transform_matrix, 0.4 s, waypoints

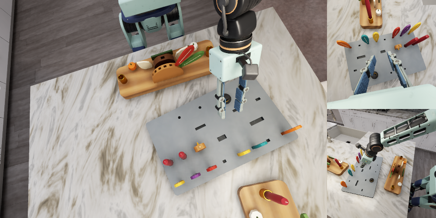R 668 204 193, 48 -4 -88, 23 -96 16, 43. Camera 811 76 700, -33 -11 -94, 16 97 -17
matrix: 0.849 0.230 0.476 0.668 0.281 -0.959 -0.036 0.204 0.449 0.164 -0.879 0.193; gripper: 0.043

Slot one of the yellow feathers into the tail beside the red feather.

matrix: 0.879 0.253 0.405 0.766 0.230 -0.968 0.105 0.222 0.418 0.001 -0.908 0.143
